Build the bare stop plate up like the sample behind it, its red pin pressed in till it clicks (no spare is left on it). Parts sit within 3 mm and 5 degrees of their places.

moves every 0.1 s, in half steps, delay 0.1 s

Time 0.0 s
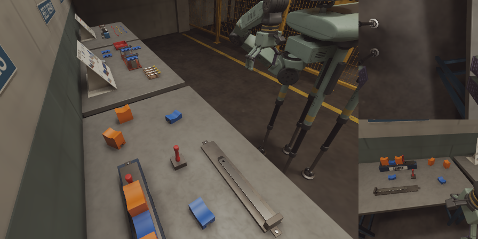C539 R587592447496600492404494472120e582578528

hold
B503500501
B510502504
B520504509
B530506514
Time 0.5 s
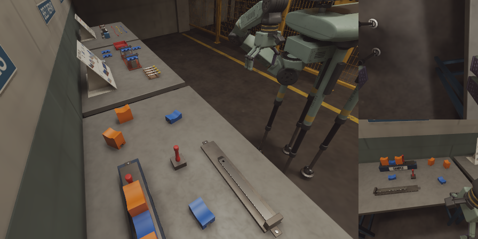C539 R585592446496600492405493471120e580578527

B540507518
B548508521
B555510524
B560512526
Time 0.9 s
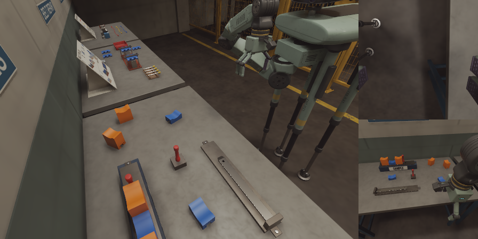C539 R571592433496600492406493466120e564578516

B564513528
B567513530
B567513530
B567513530
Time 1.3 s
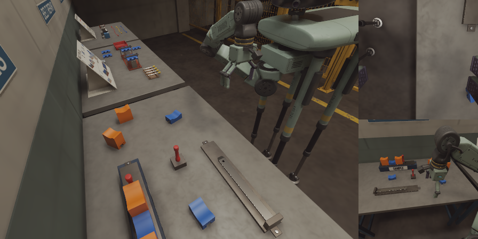C539 R550592413497600492410494458120e537578496

B564512528
B561511527
B555511525
B550510522
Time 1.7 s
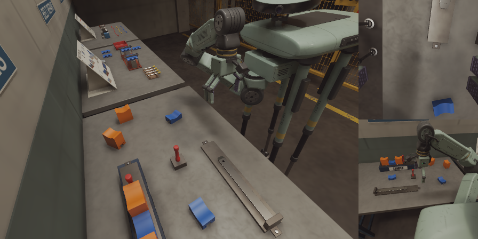C539 R532592391498600491413494450120e511578472

B542508518
B533506515
B523504511
B514502506
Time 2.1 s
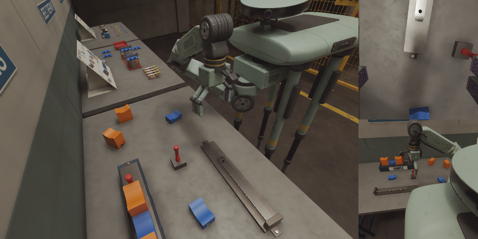C539 R521592377498600491416494446120e495578455

hold
hold
hold
hold
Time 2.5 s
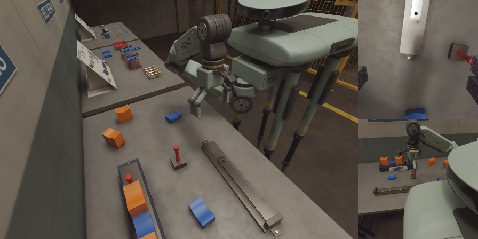C539 R520592376498600491417494445120e492578452

hold
hold
R482502512499508502460
R460508526499518502460
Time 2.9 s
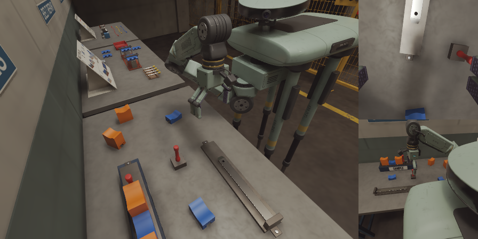C539 R520592376498600491416494446120e492578452

R436512541497530501460
R418514551497538503460
R411516557496540505463
R409516558496540505500e530506586
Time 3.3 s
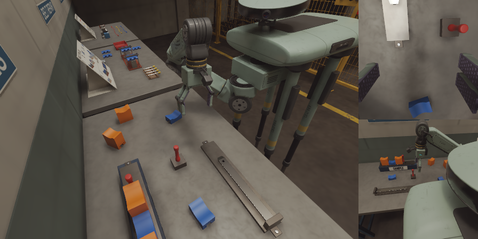C539 R505594385494599490406491467094e492582463

R407516557494542504500e538500583
R408514560494544504500
R409516558494542504500
R409516556494540504500
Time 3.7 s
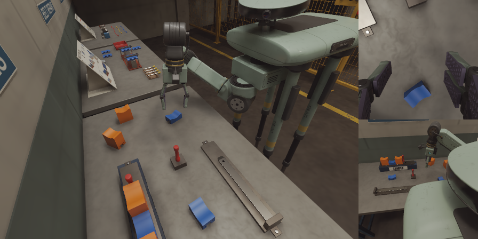C539 R485598398489599488401488498070e498585480

R406516559492542503500
R406516559492542503500
R406516559491542505500
R409516556491542505500
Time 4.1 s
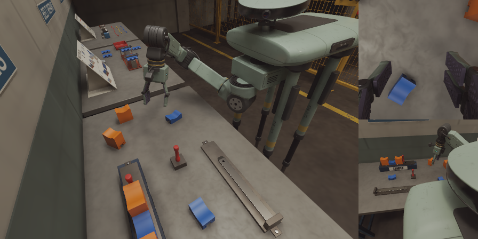C539 R465602410483598487405488529070e501590489

R406516559489542504500
R407516557489540504500
R406516559488542503500
R407516557488542503500
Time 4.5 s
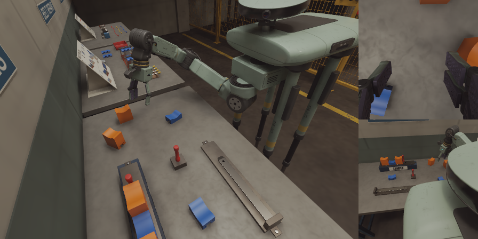C539 R446605423477596486419489557070e504594494

R407516557488542503500
R408516553488540503500
R414514549488538503500
R422514546488534503500
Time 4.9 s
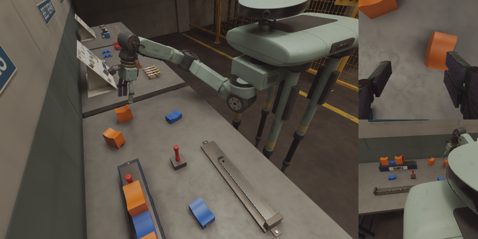C539 R426609436472595484440496580070e503597495

R443510534492524503500
R462504520495516502500
R482500507
R493500501499502502500
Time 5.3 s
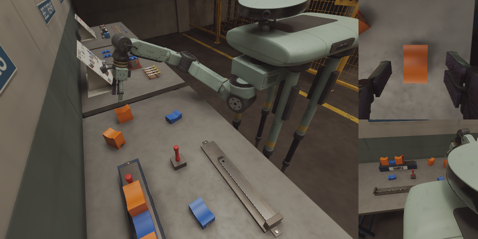C539 R415610443469594483454500589070e501598494

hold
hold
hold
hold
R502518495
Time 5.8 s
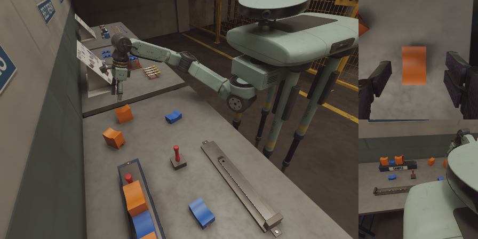C539 R415611443468593483454500589070e501598494

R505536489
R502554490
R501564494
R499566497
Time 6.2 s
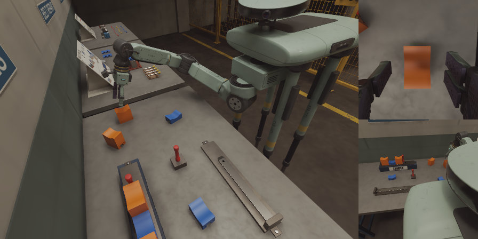C539 R415617441468593484454500589070e501602496

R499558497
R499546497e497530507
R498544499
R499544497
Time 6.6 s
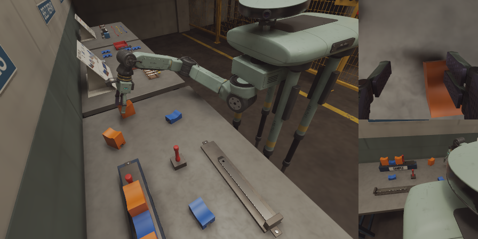C539 R415626441466593485454498589071e502607499

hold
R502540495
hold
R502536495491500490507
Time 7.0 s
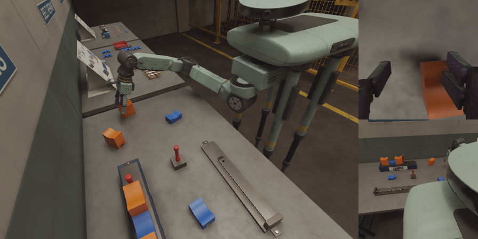C539 R415627441464592487454494589071e502607499

R503520493
R502500495
R500466500492496492500
R499436513495492496500
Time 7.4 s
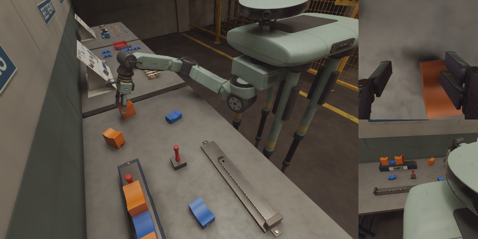C539 R415627440467593485454497589069e502607498

R505436533498490499500
R506466551500490500500
R504488550500490500500
R503496537
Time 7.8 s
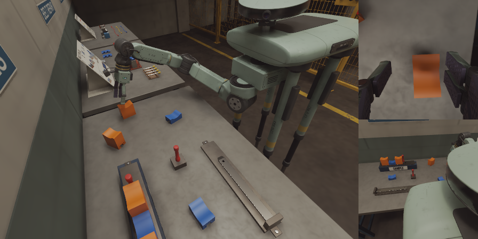C539 R416616447469593481448500585070e503603498

R501500518
hold
hold
hold
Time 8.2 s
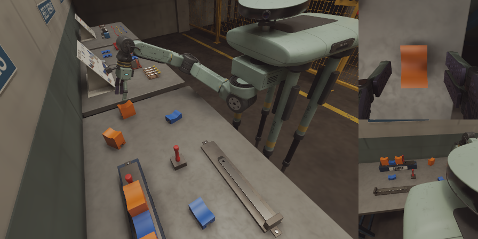C539 R416615452470593480446500584070e504603500

R505520494500498500500
R506542487
R502558490500498500500
R500562496
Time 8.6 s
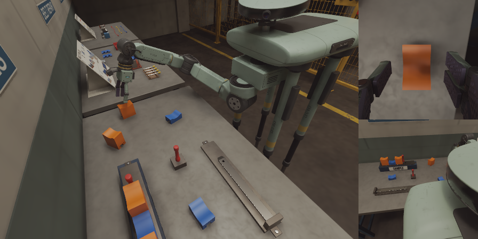C539 R417620451470593480445500583070e505605501

R498554499
R498540499
R500522500
hold
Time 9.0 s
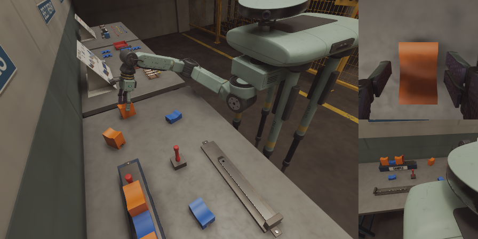C539 R417630450470593480444500583070e505612504

hold
hold
R500500500501500498463
hold
hold
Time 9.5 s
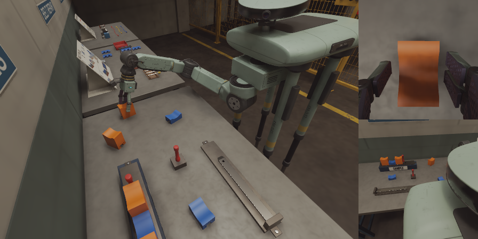C539 R417632450471594480444500583070e506612504

hold
hold
hold
hold
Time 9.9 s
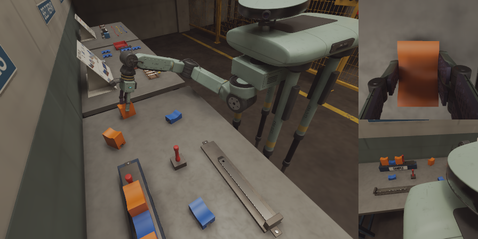C539 R417632450471594480444500583046e505612504

hold
hold
hold
hold
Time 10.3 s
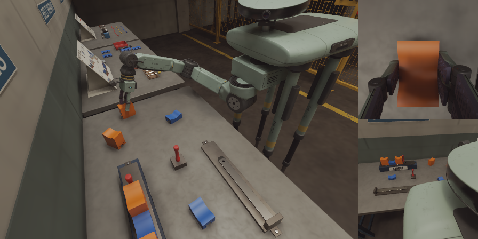C539 R417632450471594480444500583046e505612504

hold
R501476498502496501500
R507454494502490501500
R529436478500482500500
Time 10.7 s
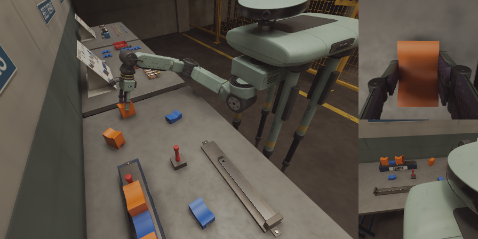C539 R417629450471594480443500582046e505611503

R554436463500474500500
R572452447500470500500e505492502
R587472438500466500500e508500508
R593488434498466499500e521486516
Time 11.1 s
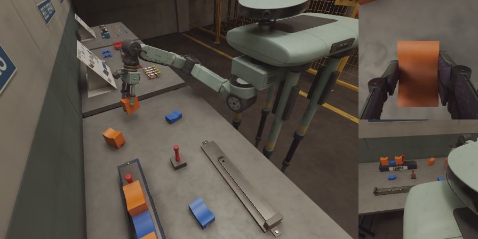C539 R427618443474594476430499572046e506606503

R596496433498466499500e520484513
R596500433499466497500e508496506
R594502432499464497500e499506502
R594500432499464497500
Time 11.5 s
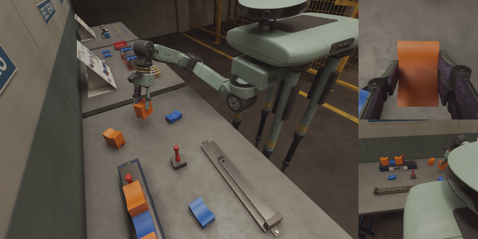C539 R449617426482594470413499550046e510605505

R594498432498466499500
R596500431499466497500
R596500431499466497500
R596500431499464497500
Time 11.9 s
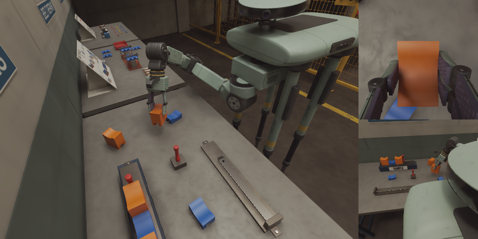C539 R469617412490594466404500527046e508605504

R596500431498464499500
R596500433500466500500
R594500432501466498500
R594498432499466497500
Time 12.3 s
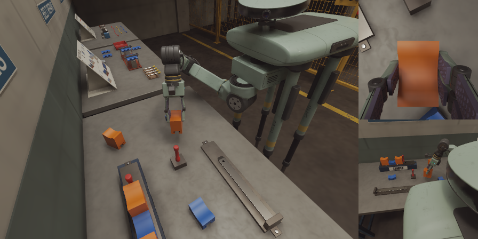C539 R489617398499594466400499501046e502604498

R594500432498466499500
R592500436498468499500
R592502436499468497500e458490427
R580502444499470497500e461496426
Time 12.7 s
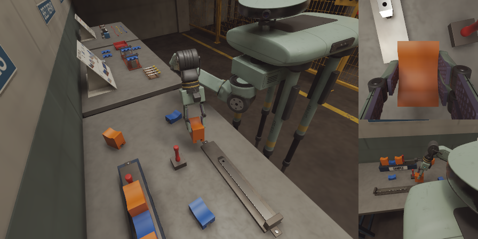C539 R509617383508594466403500477046e495599486

R570504450498474499500e468494433
R549510465498482499500e482494457
R529514480498490499500e489502475
R513510490e494504489
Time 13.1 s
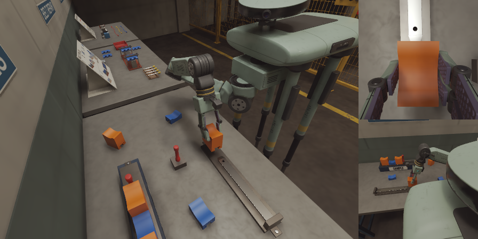C539 R522619374514594468408500461046e488598473

R503502497500498500500e499500497
hold
hold
R499514502
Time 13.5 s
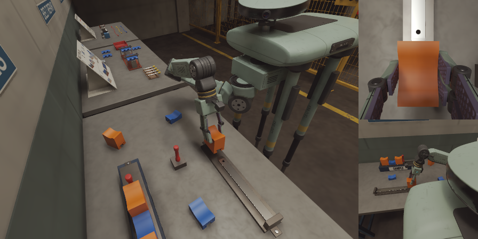C539 R523620373514594468409500459046e488598472

R498528504
R498534504
R499532502
R501526498501500498500
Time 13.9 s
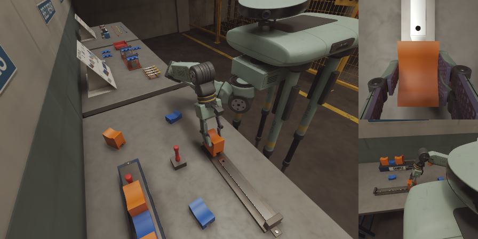C539 R523626374514594468409500459046e487601473

R502516495
R506508487
R509502480
R511500476
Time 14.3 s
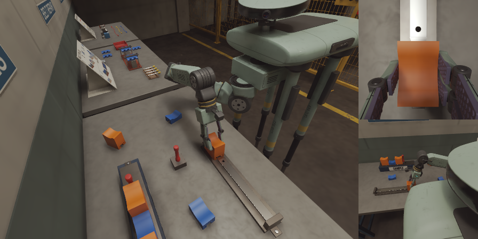C539 R524629372515594468409501460046e486602472

R512500473
R518500460
R524500445
R532500433
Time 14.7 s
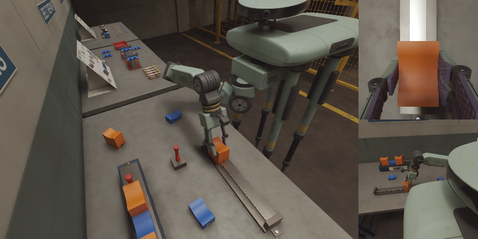C539 R527629364515594468409501459046e485598465

R534500423
R536500420e488496400
R537500418e486510393
R537500418e491518393
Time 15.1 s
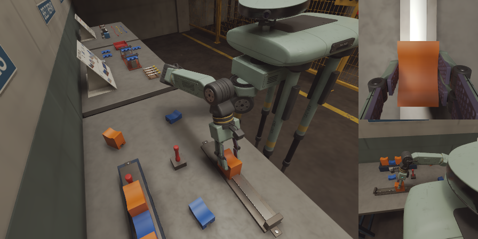C539 R534629348515594468409501459046e484593447

R538500420e503508401
R538500419e513496407
R536502420e517502409
R535502421e517516409
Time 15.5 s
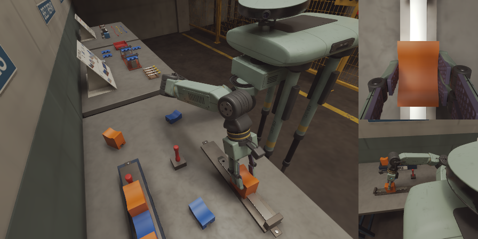C539 R542629330515594469409501459046e484594425

R533502425e521510418
R526502442e522498442
R519502458e517496462
R511502474498500499500e511500476
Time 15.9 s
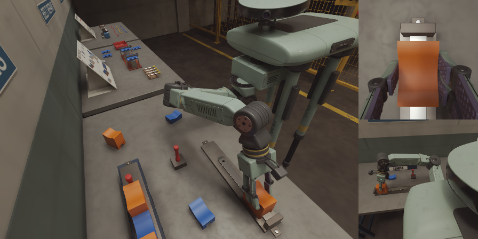C539 R548629316515594468409501459046e488595408

R508502482
hold
hold
R498502499498500499524
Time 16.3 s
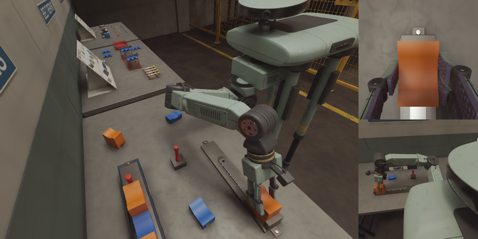C539 R550629313515594468409500459046e490595404

hold
R498500499
R499492502
R499474502
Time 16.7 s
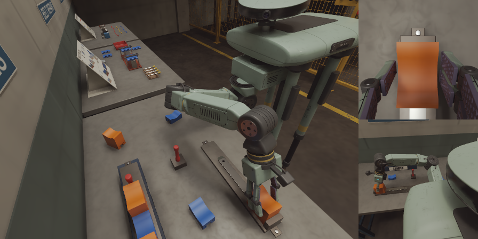C539 R550629313515593468409500459062e490595404

R497456501e504500491
R483436499500498500500e505506485
R461426498502496501500e506498492
R429442497502494501500
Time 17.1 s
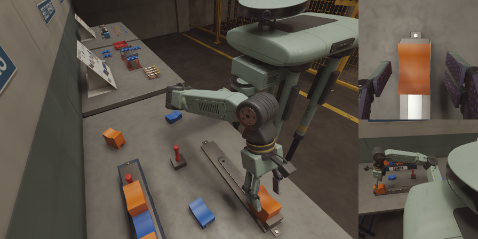C539 R547618313515593468409500458070e491595402

R405468497500492500500
R390490497500492500500
R384498499500492500500
R389506499501492503500e486508527
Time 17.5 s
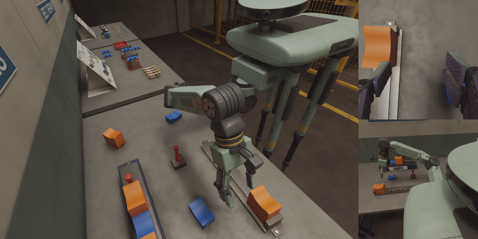C539 R527612313517594469412501453070e489596406

R392518498501492503500e487510525
R418542498501494503500
R448562499500496500500
R474560499
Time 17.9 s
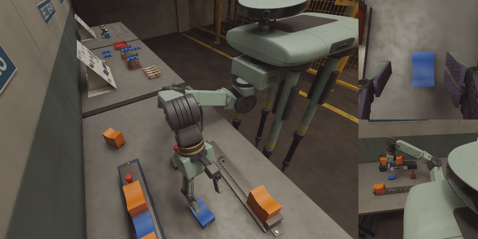C539 R507618312518594471414501449070e486600410

R493542501
R500520500499500502500
hold
hold
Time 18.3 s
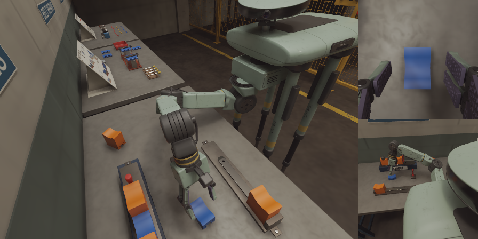C539 R504625312518594470415500448070e483605412

R502500501
R502502501
R502518501
R502536501
R501552503
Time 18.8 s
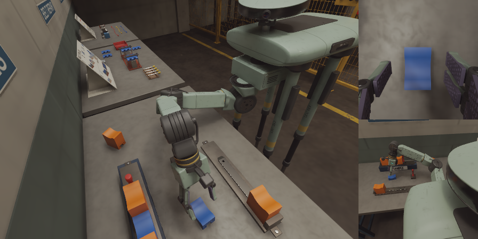C539 R505627313518594470415500448070e483606413

R501558503
R500550500
R500534500
R500516500
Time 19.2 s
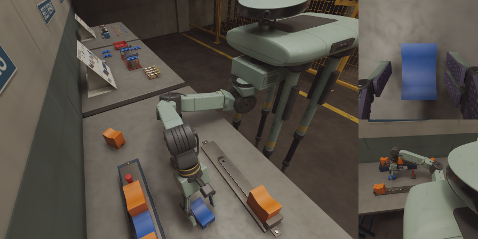C539 R505638313518594470415500448070e481612415

hold
hold
R500500500502500501463
hold
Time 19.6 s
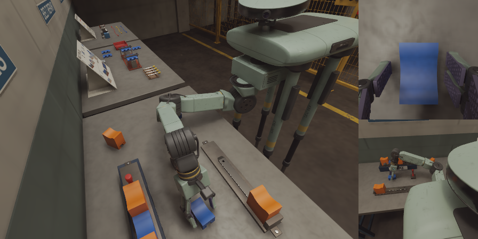C539 R505640313518594471415500448070e481613415

hold
hold
hold
hold
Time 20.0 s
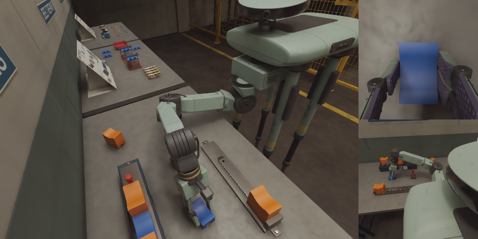C539 R505640313518594471415500448046e481613415

hold
hold
hold
hold
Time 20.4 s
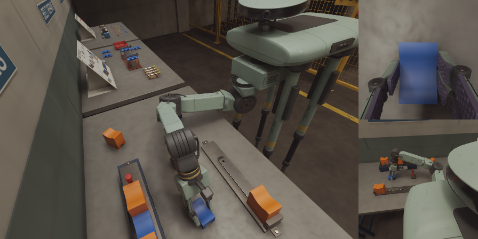C539 R505640313518594471415500448045e481613415

R502480501
R502458505500502500500
R507442527499504502500
R516440553500504500500
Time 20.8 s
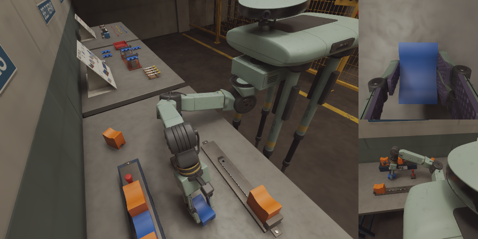C539 R505635314518594471414500449045e481610415

R522452578500504500500
R526468593501504498500
R528484600501506498500e487506578
R529494603501506498500
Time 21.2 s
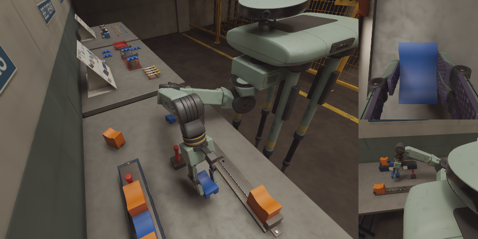C539 R510625331516594469412499452045e480606427

R530500605503504499500
R529500603503504499500
R530502601503506499500
R528502598
